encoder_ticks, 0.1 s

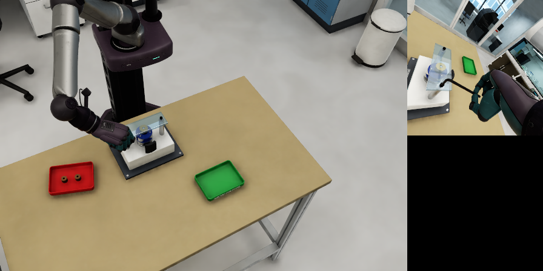R joints 54 48 36 68 22 69 -101, 592 -191 182, 13 12 -99, 44 88 16, 0, tips 18 38 106, 19 52 107, 7 45 62, -10 43 56, -22 41 51. Torso joints 672. Base. Camera 1347 -325 1255, -52 29 -80, 43 90 5
2665,2599,2460,2823,2294,2837,900,0,18,38,106,19,52,107,7,45,62,-10,43,56,-22,41,51,672,0,0,2048

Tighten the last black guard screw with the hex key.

2684,2581,2458,2856,2313,2794,913,0,20,48,101,22,40,99,7,45,62,-10,43,56,-21,41,52,672,0,0,2048
